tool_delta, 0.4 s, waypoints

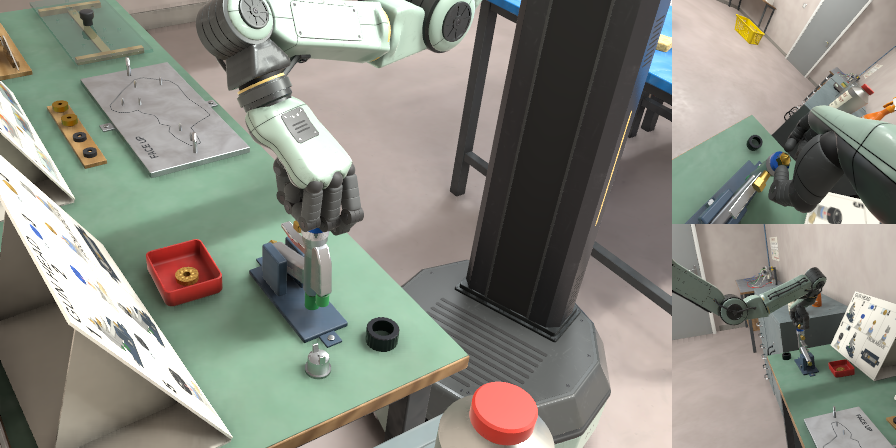R 2 580 781, 0 100 0, 72 0 -69, 14, tips 22 33 129, 23 80 130, 8 53 89, -13 48 80. Base. Camera 747, 3 60 80, 100 -5 0

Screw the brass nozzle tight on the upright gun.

R501500499500501485501t501500500i500500500m500500500r500500500 B500500500
